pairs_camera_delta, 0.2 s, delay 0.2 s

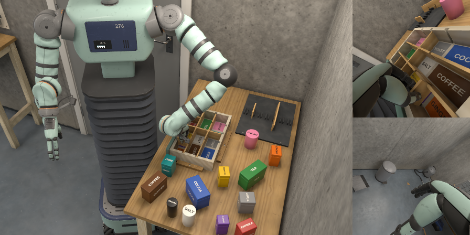R -414 103 1172, -1 73 68, 8 68 -73, 81, tips 13 -10 103, 18 89 104, 3 90 105. L 32 100 1495, 0 71 71, -44 63 -63, 2, tips 13 -30 104, 18 -45 105, 4 -44 105. Base. Camera 1136, 1 -74 -68

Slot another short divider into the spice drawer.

R: position x=+0 y=+0 z=+0 rotation rx=-0.1 ry=+0.0 rz=+0.0 | L: position x=+0 y=+13 z=+12 rotation rx=+0.0 ry=-0.1 rz=+0.1 grip=-2 thumb thumb_x=+0 thumb_y=-9 thumb_z=-3 index index_x=-1 index_y=+4 index_z=-2 middle middle_x=+0 middle_y=+3 middle_z=-2 | base forward=+0 left=+0 turn_left=+0.0
